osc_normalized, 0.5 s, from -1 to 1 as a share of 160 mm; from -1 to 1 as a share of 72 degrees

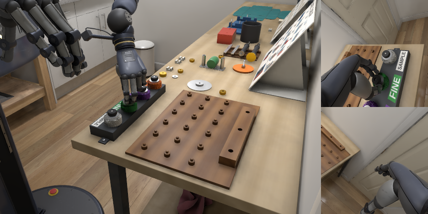R 439 -277 332, 0 0 -100, 100 0 0, 96, tips 15 -12 123, 21 106 124, 4 106 125, -13 107 122, -28 104 102. L 409 83 77, -1 1 -100, -59 80 1, 28, tips 15 -26 124, 24 -68 126, 6 -69 126, -10 -40 66, -21 -39 59. Base. Camera 703 -587 472, -24 83 -51, 96 27 -1

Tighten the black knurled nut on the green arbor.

[0.000, 0.000, 0.000, 0.000, 0.000, 0.000, -1.00, 0.000, 0.000, 0.000, 0.000, 0.000, 0.000, 0.000, 0.000, 0.000, 0.000, 0.000, 0.000, 0.000, 0.000, 0.000, 0.009, 0.000, 0.001, 0.001, -0.003, 0.754, 0.43, 0.000, 0.000, 0.000, 0.000, 0.000, 0.000, 0.000, 0.000, 0.000, 0.000, 0.000, 0.000, 0.000, 0.000, 0.000, 0.000, 0.000, 0.000]
